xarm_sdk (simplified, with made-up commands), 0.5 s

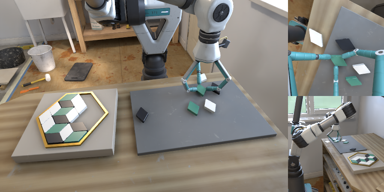R 438 126 -1, 0 0 -100, 100 -5 0, 36, tips 0 -23 166, 22 12 166, -21 12 166. Base. Camera 994 -83 458, -77 1 -63, 5 100 -5
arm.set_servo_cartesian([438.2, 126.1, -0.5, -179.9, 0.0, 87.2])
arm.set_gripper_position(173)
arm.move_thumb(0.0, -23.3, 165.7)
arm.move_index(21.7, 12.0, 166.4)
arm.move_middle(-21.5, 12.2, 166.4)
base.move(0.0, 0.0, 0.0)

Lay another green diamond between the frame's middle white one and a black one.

arm.set_servo_cartesian([454.1, 77.2, 16.6, -180.0, -0.2, 79.1])
arm.set_gripper_position(101)
arm.move_thumb(0.0, -19.3, 163.7)
arm.move_index(14.7, 8.0, 163.4)
arm.move_middle(-14.5, 8.2, 163.4)
base.move(0.0, -0.1, 0.0)
